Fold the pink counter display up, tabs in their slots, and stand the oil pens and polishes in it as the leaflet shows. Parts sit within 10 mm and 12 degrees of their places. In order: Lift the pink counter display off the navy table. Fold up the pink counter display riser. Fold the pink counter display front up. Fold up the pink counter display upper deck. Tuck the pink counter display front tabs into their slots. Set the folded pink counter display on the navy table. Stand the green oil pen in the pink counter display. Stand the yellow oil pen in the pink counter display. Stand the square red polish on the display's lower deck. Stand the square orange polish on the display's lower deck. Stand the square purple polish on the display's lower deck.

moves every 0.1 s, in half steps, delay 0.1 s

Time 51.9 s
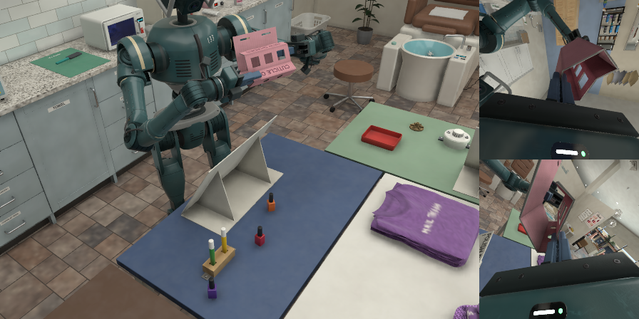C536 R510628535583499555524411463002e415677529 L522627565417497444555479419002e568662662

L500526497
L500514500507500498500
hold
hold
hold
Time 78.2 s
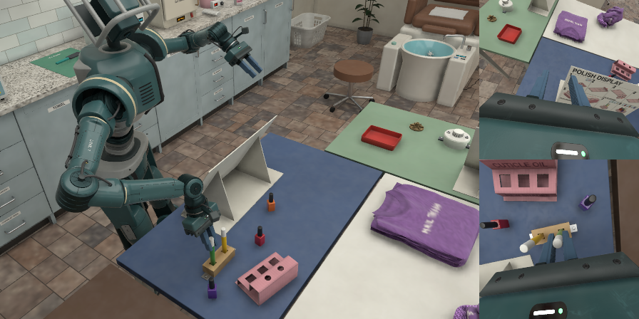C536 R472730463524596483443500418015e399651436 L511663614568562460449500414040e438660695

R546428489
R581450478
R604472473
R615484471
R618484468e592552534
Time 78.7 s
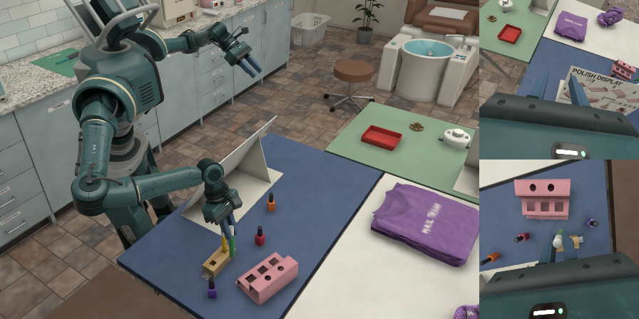C536 R494718457524596484443500418015e411662440 L511663614568562460449500414040e438660695

R619484470
R618486471
R600490474
R580490477
R547492486
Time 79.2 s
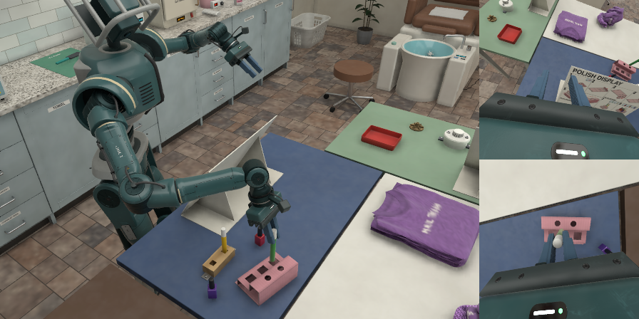C536 R521715450524596484443501418015e434668451 L512664614568562460449500414040e438660695

R518498494
R503516498
R500534497
R499530498
R500514500
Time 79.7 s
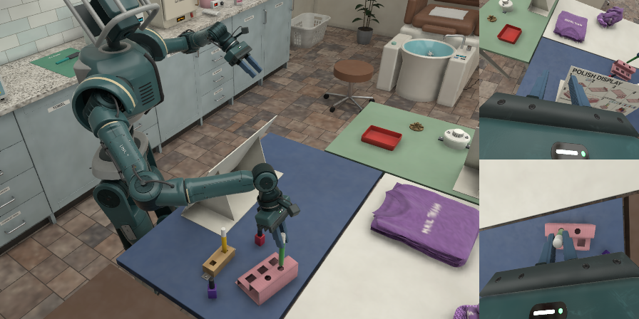C536 R524719449524595483443500418015e436669452 L511664614568562460449500414040e438660695

R500504500500500500500
hold
hold
hold
R500502503
R500506503
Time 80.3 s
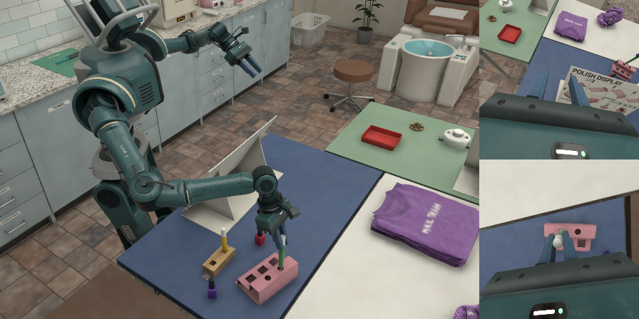C536 R524720449524595483443500418015e436670452 L511663614568562460449500414040e438660695

R500510503
R500510503
R500510503
R500510500
R500510500
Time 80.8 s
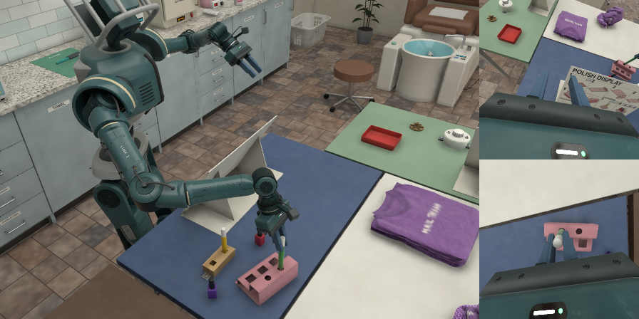C536 R524723450524595483443500418015e436671453 L511663614568562460449500414040e438660695

R500510500
R500512500
R500512500
hold
hold
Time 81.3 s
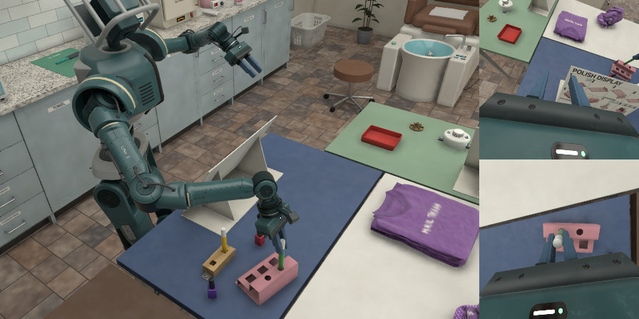C536 R524725450524595483443500418015e436671453 L511663614568562460449500414040e438660695

hold
R500524500
R500548500
R500560500
R502552499500500500510
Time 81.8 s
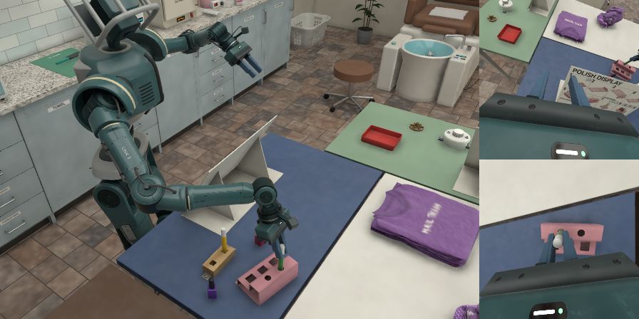C536 R524733450524596483442500418015e436674455 L511663614568562460449500414040e438660695

R500532500
R500510500
hold
R500494500
R495470504
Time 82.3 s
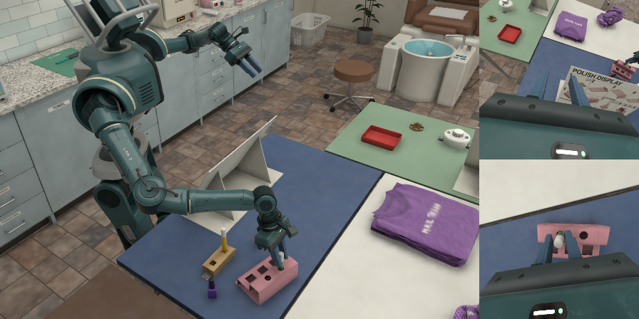C536 R523737450524596483443500418025e436675456 L511663614568562460449500414040e438660695

R486442508500498500517
R463432520500496500500
R436442534500492500500
R416466544500486500500
R405484549501484502500
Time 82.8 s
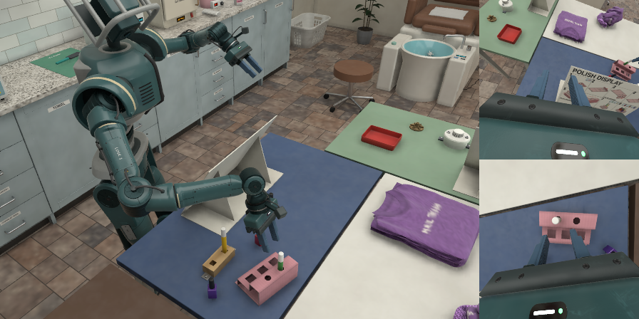C536 R511723456526595484448500415042e425670447 L511663614568562460449500414040e438660695

R400494553501484502500
R400496553501484502500
R401496555500482500500
R404494552500484500500
R420496543501486502500
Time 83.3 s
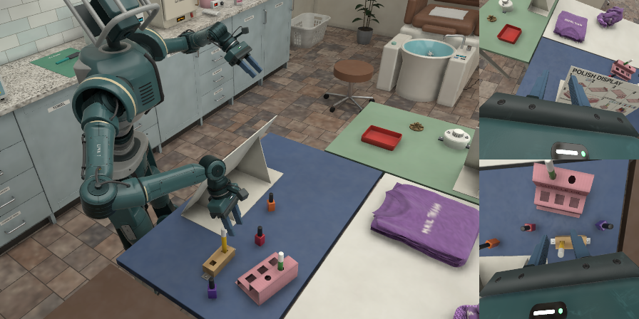C536 R485720471528595488461500408042e407660438 L511663614568562460449500414040e438660695

R441498531501490502500
R467500516
R488500507501498502500
hold
hold
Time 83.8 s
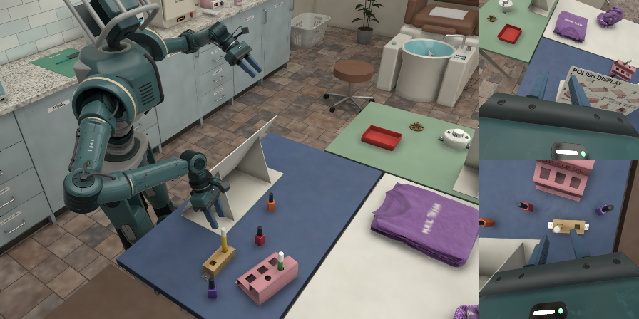C536 R477720475528596490466500406042e403655437 L511664614568562460449500414040e438660695

R500500500
hold
R500504500500498500500
R504524502500486500500
R508546504500474500500
R512558503500474500500
R513556501500484500500
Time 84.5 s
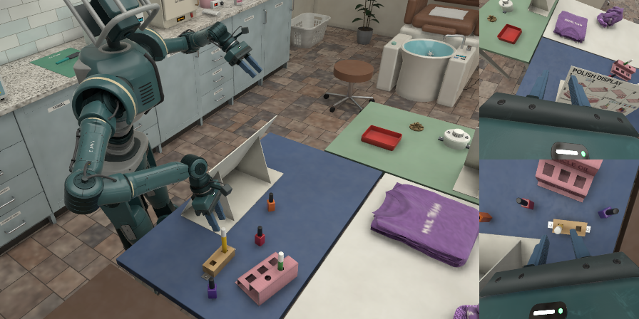C536 R478726476529596494477500403042e403658437 L511663614568562460449500414040e438660695

R513550498500492500500
R512540499
R507524500
R504510499
hold
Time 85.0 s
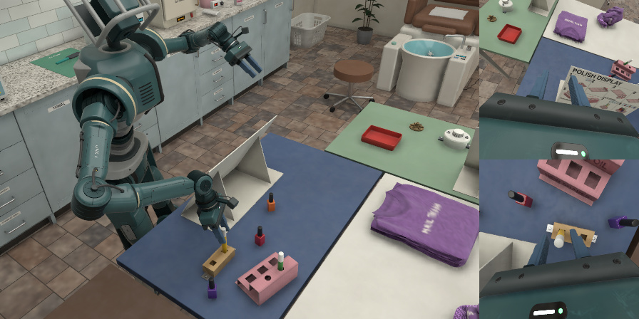C536 R481737475529596495483500401042e405663439 L511663614568562460449500414040e438660695

hold
hold
R499500498500500500460
R500500500500500500460
R500500500500500500462
hold
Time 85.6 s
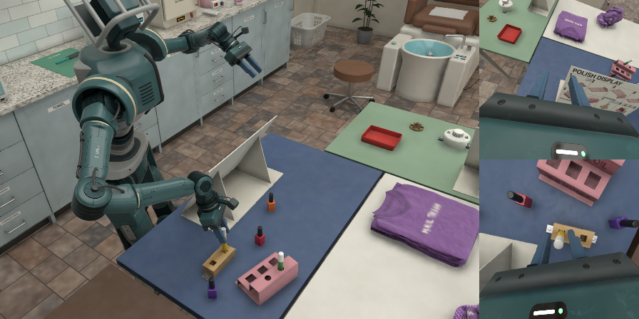C536 R481737475529596495483500401025e405663439 L511663614568562460449500414040e438660695

hold
hold
R500478500
R498442501
R507420492500508500500
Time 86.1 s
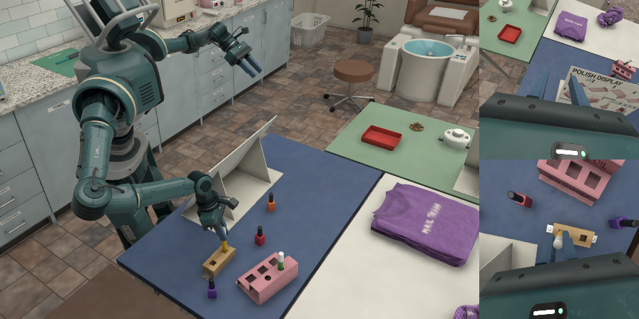C536 R481734475529596495483500402015e404661438 L511664614568562460449500414040e438660695

R523422474500520500500
R543442454500528500500
R563466434500532500500
R573482424500532500500
R576486420500530500500
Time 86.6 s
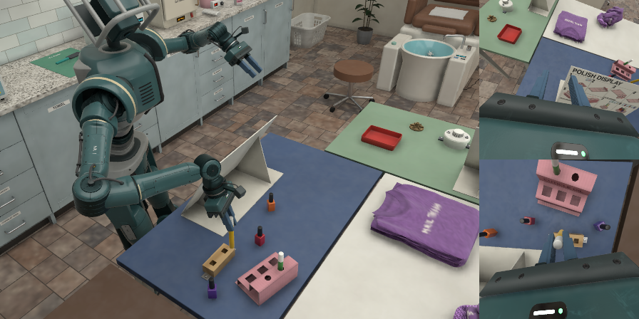C536 R492718464527596489462500407015e410662439 L511663614568562460449500414040e438660695

R576486420500530500500
R577486422500532500500
R568488431497528500500
R553490444497522500500
R535494462499514498500
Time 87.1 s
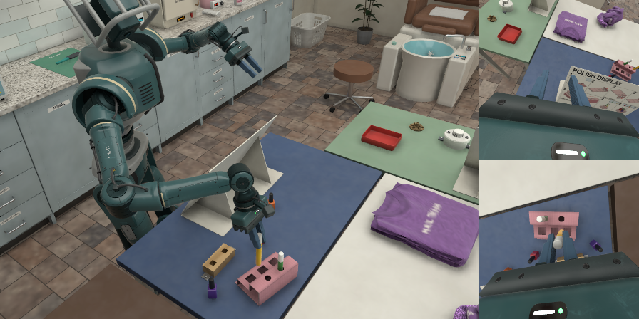C536 R511715444523596483439500421015e425667446 L512664614568562460449500414040e438660695

R517498483
R504510495
R500526500
R500532500
R500520500
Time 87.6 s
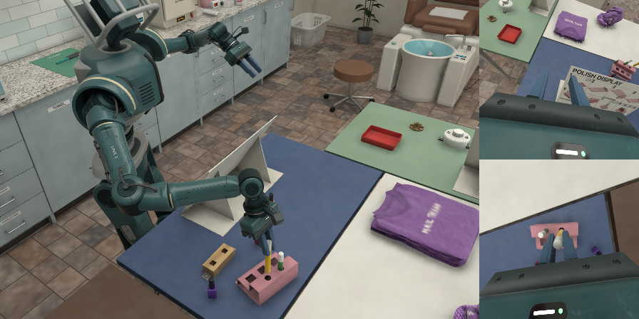C536 R514718441523596481436500423015e427668447 L511663614568562460449500414040e438660695

R500506500
hold
hold
R500502500
R502506499
R502510499
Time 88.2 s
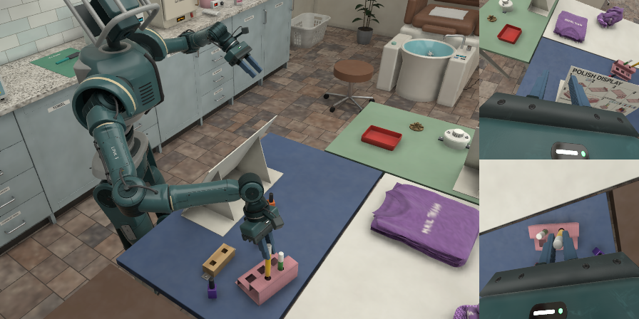C536 R514720441523596481436500423015e427669447 L511663614568562460449500414040e438660695

R500512500
R500510500
R500510500
R500510500
R500512500
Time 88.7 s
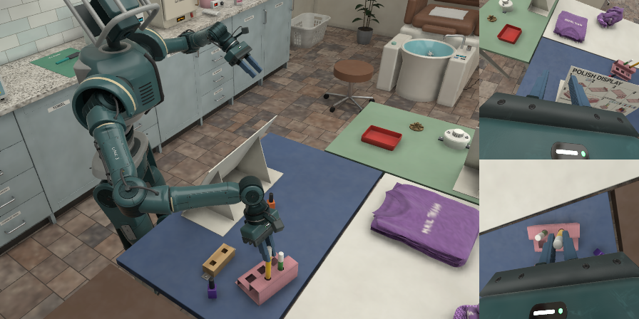C536 R514723441523596481436500423015e427670448 L511663614568562460449500414040e438660695

R500510500
R500510500
R500508500
hold
hold
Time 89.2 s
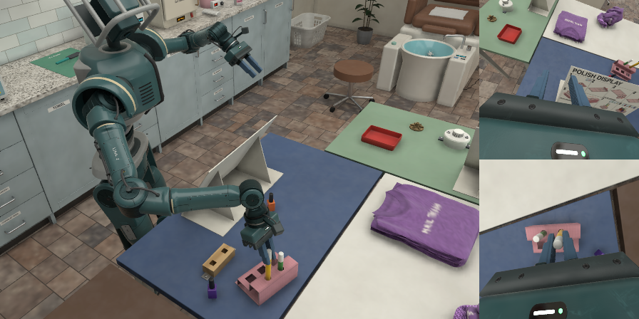C536 R514725441523596481436500423015e427671448 L511663614568562460449500414040e438660695

hold
R500524500
R500548500
R500558500
R500552500498500501510
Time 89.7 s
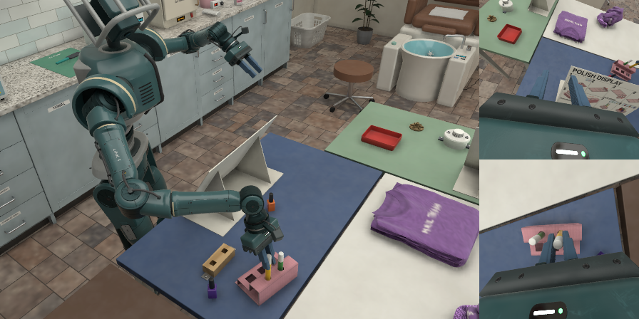C536 R514733441523596482436501423015e427673449 L511663614568562460449500414040e438660695

R500532500498500501509
hold
hold
R498494501
R495464506
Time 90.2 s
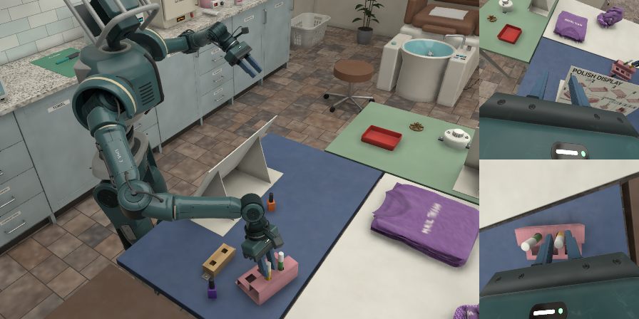C536 R514737441522596481436500423024e428675450 L511663614568562460449500414040e438660695

R489436518499494496516
R480444551498474487500
R472476590495452479500
R468506615491440474500e434482471
R466522624492436471500
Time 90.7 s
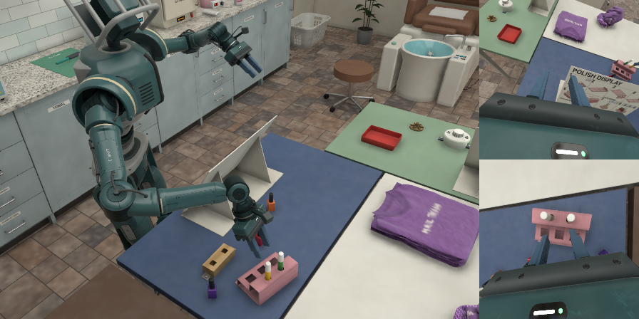C536 R508727458540591486461503408040e416669443 L511663614568562460449500414040e438660695

R464530628492432471500
R466530624492434471500
R471524606494444475500
R477518581496458481500
R487510547497476490500
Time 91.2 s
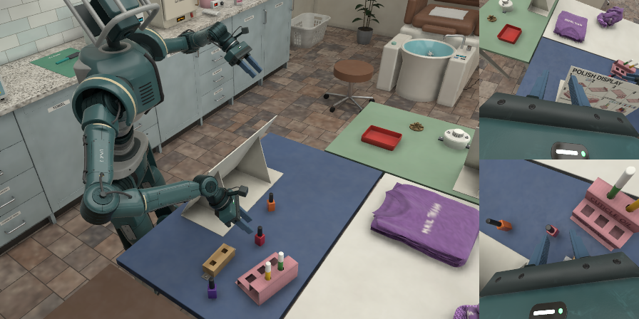C536 R500734487562578508513500401040e407670442 L511663614568562460449500414040e438660695

hold
hold
R500500500
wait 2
R516518501
R530536503
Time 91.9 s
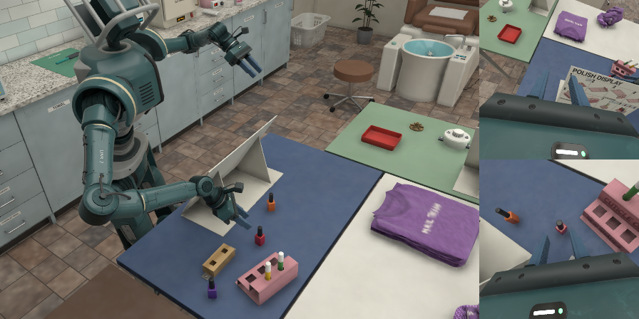C536 R499734489562577510517500401040e408672442 L511663614568562460449500414040e438660695

R539544506
R538544507
R534542505
R528536504
R518520501
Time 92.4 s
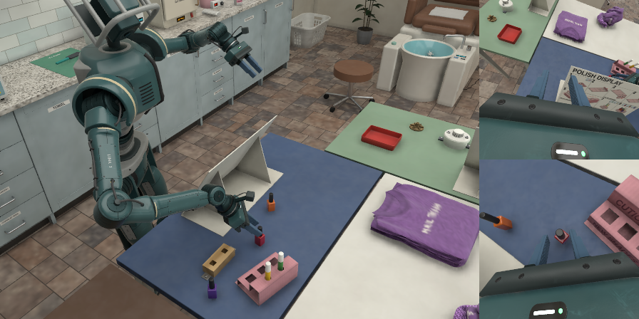C536 R509746491562577511517500401040e414682449 L511663614568562460449500414040e438660695

R507508500
hold
hold
R500500503500498500460
hold
